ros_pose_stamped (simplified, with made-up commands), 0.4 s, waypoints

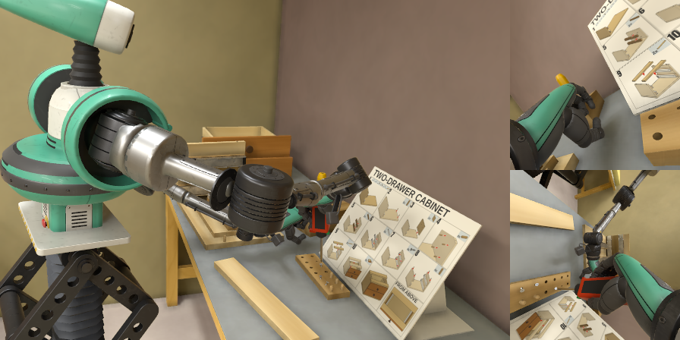R 523 -221 171, 51 31 -80, -51 86 1, 35, tips 6 17 124, 19 66 124, 5 69 124, -11 72 121, -29 66 109. L 638 -53 39, 72 2 -69, -69 -1 -72, 10, tips 17 -29 106, 18 -65 108, 7 -44 74, -10 -40 66, -21 -39 60. Base. Camera -234 -1080 646, 52 80 -30, 85 -53 5
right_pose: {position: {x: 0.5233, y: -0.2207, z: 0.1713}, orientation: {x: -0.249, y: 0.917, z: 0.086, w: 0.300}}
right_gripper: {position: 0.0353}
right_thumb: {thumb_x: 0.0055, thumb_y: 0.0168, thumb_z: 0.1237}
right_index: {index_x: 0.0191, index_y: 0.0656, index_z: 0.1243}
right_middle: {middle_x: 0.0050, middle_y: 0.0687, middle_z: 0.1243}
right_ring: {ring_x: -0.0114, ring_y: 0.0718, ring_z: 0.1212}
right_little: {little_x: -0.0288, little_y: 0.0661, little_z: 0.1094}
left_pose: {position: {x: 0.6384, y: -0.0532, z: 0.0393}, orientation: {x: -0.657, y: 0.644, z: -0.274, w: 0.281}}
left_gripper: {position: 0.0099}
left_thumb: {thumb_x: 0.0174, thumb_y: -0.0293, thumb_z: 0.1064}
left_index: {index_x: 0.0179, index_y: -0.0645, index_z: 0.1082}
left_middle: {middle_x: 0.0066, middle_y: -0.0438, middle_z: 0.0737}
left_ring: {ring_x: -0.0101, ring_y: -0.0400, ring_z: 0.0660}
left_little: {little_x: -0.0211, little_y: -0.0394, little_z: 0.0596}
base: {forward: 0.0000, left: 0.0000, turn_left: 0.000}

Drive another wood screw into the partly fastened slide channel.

right_pose: {position: {x: 0.5231, y: -0.2208, z: 0.1685}, orientation: {x: -0.249, y: 0.917, z: 0.086, w: 0.300}}
right_gripper: {position: 0.0209}
right_thumb: {thumb_x: 0.0103, thumb_y: 0.0632, thumb_z: 0.1057}
right_index: {index_x: 0.0197, index_y: 0.0430, index_z: 0.1158}
right_middle: {middle_x: 0.0051, middle_y: 0.0567, middle_z: 0.1204}
right_ring: {ring_x: -0.0121, ring_y: 0.0664, ring_z: 0.1203}
right_little: {little_x: -0.0263, little_y: 0.0637, little_z: 0.1085}
left_pose: {position: {x: 0.6384, y: -0.0533, z: 0.0398}, orientation: {x: -0.657, y: 0.644, z: -0.274, w: 0.281}}
left_gripper: {position: 0.0103}
left_thumb: {thumb_x: 0.0172, thumb_y: -0.0284, thumb_z: 0.1065}
left_middle: {middle_x: 0.0066, middle_y: -0.0439, middle_z: 0.0738}
left_ring: {ring_x: -0.0102, ring_y: -0.0399, ring_z: 0.0660}
left_little: {little_x: -0.0216, little_y: -0.0394, little_z: 0.0590}
